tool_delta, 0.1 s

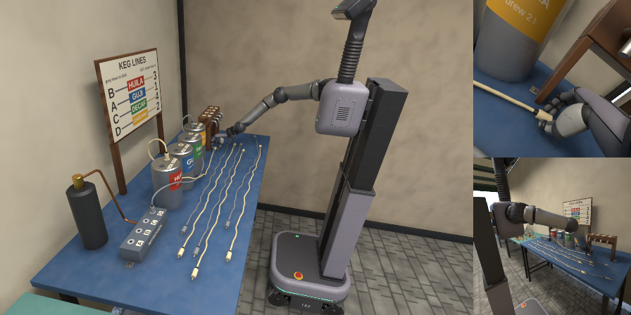R -92 711 1404, -30 94 -16, -91 -22 36, 17, tips 14 25 104, 20 54 106, 5 55 106, -8 34 56. Base. Camera 726, 3 48 88, 100 -5 0

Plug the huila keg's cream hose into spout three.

R500499502500500500492t499503500i500495500m500495500r500500500 B500500500
